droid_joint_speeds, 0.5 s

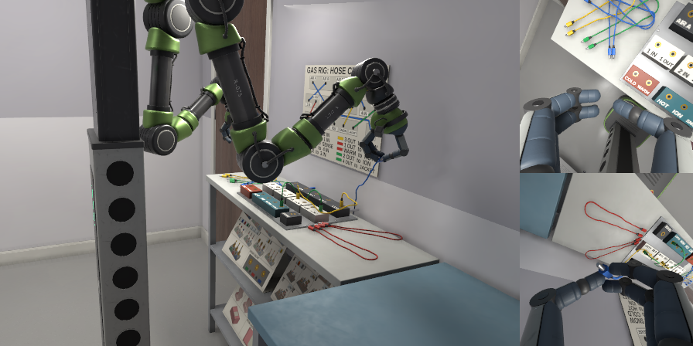R joints 11 12 122 -11 -101 -138, 533 -292 1115, 13 27 -95, -61 78 14, 0, tips 0 -10 130, 12 12 131, -12 1 129. L joints 26 -14 141 27 -110 100, 358 339 1060, 11 33 -94, 48 -84 -24, 16, tips 0 17 129, 12 -16 131, -12 -16 130. Torso joints 744. Base. Camera -215 -1118 1334, 41 88 -24, 91 -42 3

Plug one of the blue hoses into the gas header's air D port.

[0.00, 0.00, 0.00, 0.00, 0.00, 0.00, 1.00, 0.000, 0.000, 0.000, 0.000, 0.000, 0.000, 0.000, 0.000, 0.000, 0.00, 0.00, 0.00, 0.00, 0.00, 0.00, 0.87, 0.000, 0.000, 0.000, 0.000, 0.000, 0.000, 0.000, 0.000, 0.000, 0.000, 0.000, 0.000, 0.000]
